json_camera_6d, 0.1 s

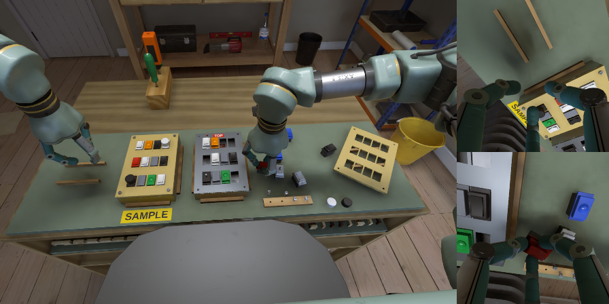R 93 32 597, 0 61 79, 96 21 -16, 19, tips 0 -16 146, 16 8 146, -16 8 146. L -351 6 536, 0 61 79, -6 -79 61, 37, tips 0 27 146, 23 -14 147, -23 -14 147. Base. Head -4 52. Camera 577, 0 -61 -79
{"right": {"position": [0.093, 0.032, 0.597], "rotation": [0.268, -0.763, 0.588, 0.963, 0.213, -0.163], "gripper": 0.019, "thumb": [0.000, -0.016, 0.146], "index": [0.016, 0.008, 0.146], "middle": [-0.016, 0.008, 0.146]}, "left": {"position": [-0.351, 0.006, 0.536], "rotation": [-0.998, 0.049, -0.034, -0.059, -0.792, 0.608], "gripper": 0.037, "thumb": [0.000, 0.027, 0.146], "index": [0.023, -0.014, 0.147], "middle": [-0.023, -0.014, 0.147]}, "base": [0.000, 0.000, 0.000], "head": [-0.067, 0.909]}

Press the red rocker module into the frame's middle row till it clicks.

{"right": {"position": [0.084, 0.009, 0.569], "rotation": [0.322, -0.750, 0.578, 0.947, 0.255, -0.196], "gripper": 0.004, "thumb": [0.000, -0.010, 0.143], "index": [0.005, 0.003, 0.141], "middle": [-0.006, 0.003, 0.141]}, "left": {"position": [-0.352, 0.006, 0.536], "rotation": [-0.998, 0.049, -0.034, -0.059, -0.792, 0.608], "gripper": 0.037, "thumb": [0.000, 0.026, 0.146], "index": [0.022, -0.013, 0.146], "middle": [-0.023, -0.013, 0.146]}, "base": [0.000, 0.000, 0.000], "head": [-0.067, 0.909]}
